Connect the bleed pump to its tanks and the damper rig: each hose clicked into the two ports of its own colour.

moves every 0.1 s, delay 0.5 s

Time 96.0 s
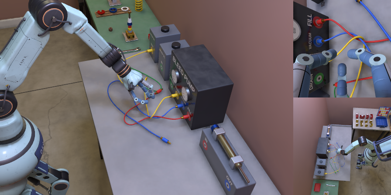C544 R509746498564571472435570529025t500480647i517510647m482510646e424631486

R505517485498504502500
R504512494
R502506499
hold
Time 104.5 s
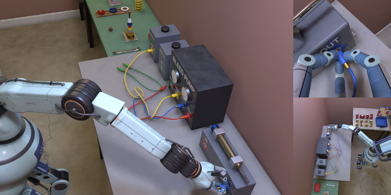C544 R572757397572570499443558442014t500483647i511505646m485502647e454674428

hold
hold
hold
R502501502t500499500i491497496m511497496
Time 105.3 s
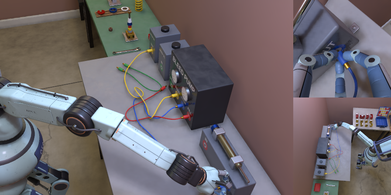C544 R572757397566573517438566458013t500483647i510504645m485503647e455687421

R497500500500501499500m498502500
R495500499501505496500i501501500
R492500499502509494500i501501500m499502500
R492501499502509495500t500501500i502502500m500503499
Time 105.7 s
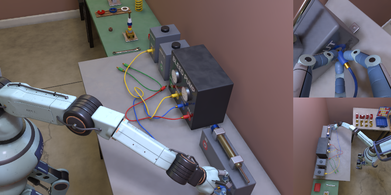C544 R572757397566573517438566458016t500483647i512505646m483503648e455686422

R494501499501506497500t500502500i502502501m501503500
R497501499501503499500i502502501m501503500
Rm501502500
R499500500500500500500
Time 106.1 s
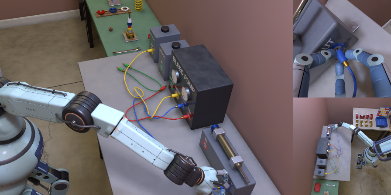C544 R571757397569571516438568460023t500478647i515507646m481505647e454681422

R500500500i500501500
hold
Rt500499500i491496500m509496500
Ri484491495m517491495
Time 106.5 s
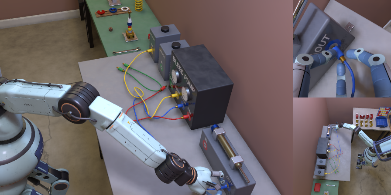C544 R568758396573567510439572468024t500480647i517509646m481509647e452674424

hold
Ri489493495m517490491
Ri482492490m524488485
Rm523489485
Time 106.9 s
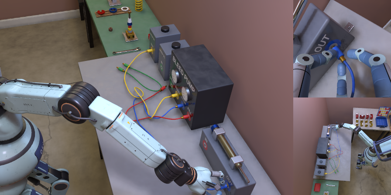C544 R568758396573567510439572468024t500480647i517510646m482510647e452674423

Rt500501499i482494490m523491485
Rt500502499i482495490
Rt500504498
Rt500505498
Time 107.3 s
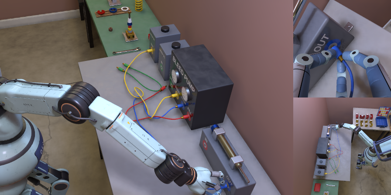C544 R568758396573567510439572468012t500479647i510503646m490504646e452674423

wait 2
R504498501
R507498502
R508498503
R510499503t500498502
R511499504t500496503m522489485
R511499504t500495503
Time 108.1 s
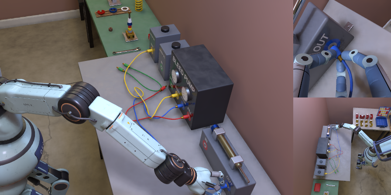C544 R568758396573567510438572468011t500479646i509502645m491503646e452674423

R513499505
R514499506t500500499
R514500506t500502499
R514500506
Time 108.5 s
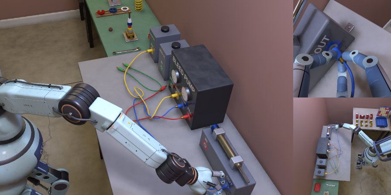C544 R569758396573567510438572468010t500481646i508504645m491506646e453676423

R512499505
hold
hold
hold
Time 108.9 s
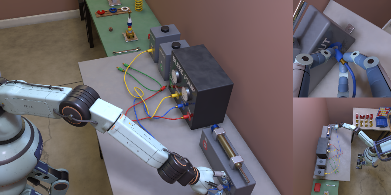C544 R570758396573568510438572468015t500477648i508506645m491509647e453677424

hold
R505499504i488492493m517487489
R500499502i496497498m506495497
R497499501500500499500t500499500i500501500m499501500
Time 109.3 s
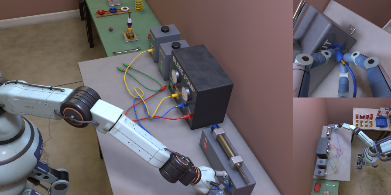C544 R571758396573568510438571468014t500478647i507507645m491510647e454679424

R494498500t500496500i501502500m497502500
R491494498t500498500i501502500m497502500
R488488498501501501500t500501500i500502499
R481480503501501502500
R474474510502501503500t500502500i504502500m496501500
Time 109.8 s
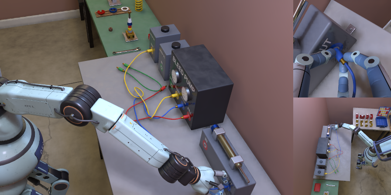C544 R571758397573567510438572468015t500478647i509507645m491509647e454677424

R473478525503499503500t500502500i506501501m495500500
R475486538504497503500t500502499m496499499
R478492546504495503500i504500501
R480495547504495502500
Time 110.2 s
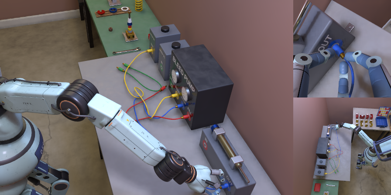C544 R567754396573568510438572469020t500477647i510509645m488511647e452671424

R481498549504495502500
R482499548504495502500
R483499548503494501500
R484499548503494500500
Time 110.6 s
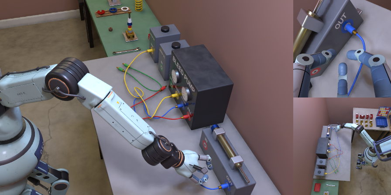C544 R556746408570570514436571471023t500480647i516510646m483511647e446655429

R484500549503494500500
R484501548503495500500
R484501549503494500500
R484500548502494500500
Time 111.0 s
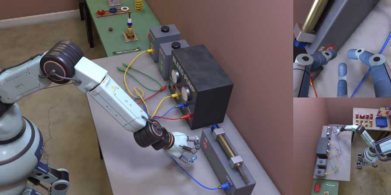C544 R548745429567570523436571470024t500480646i517510646m483511646e442645438

R484501548502494500500
R485501548502494499500
R485502548502494499500
R485502549502494499500
